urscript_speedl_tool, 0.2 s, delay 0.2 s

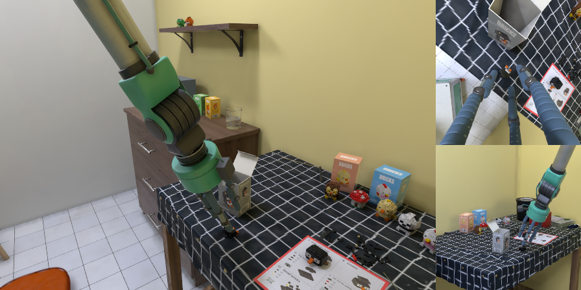R 17 400 536, 34 91 24, 75 -42 51, 53. Camera 464, 0 37 93, 100 1 0

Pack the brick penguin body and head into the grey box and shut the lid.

speedl(in_tool([0.000, -0.001, 0.059, 0.00, 0.00, 0.00]), a=5)
rq_move(148)
